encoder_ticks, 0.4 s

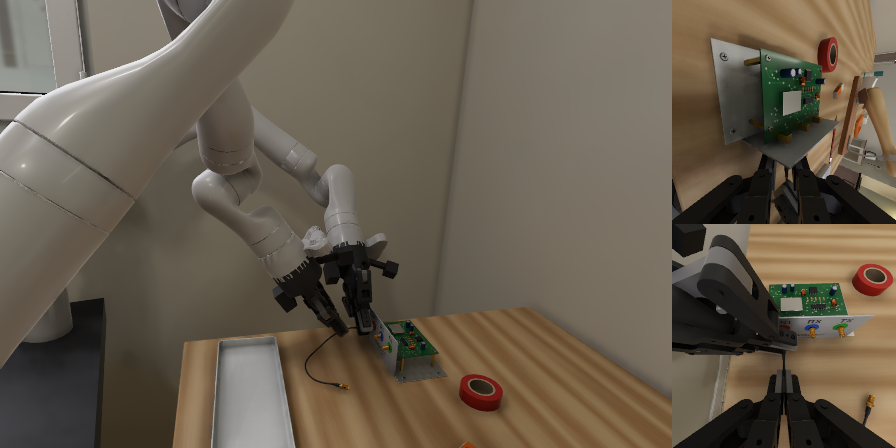R joints 17 42 -40 107 83 55 60, 550 -74 52, 57 -13 -81, -22 -98 0, 1. L joints 6 60 -23 67 -37 55 16, 604 -73 47, -14 -75 -65, -12 -64 76, 16. Camera 237 -654 425, 44 85 -28, 89 -45 5
2243,2523,1596,3263,2990,2672,2733,1,2114,2735,1788,2808,1630,2676,2228,16

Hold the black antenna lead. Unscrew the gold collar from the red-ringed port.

2242,2523,1597,3263,2990,2672,2733,0,2329,2669,1987,2695,1816,2765,1952,16
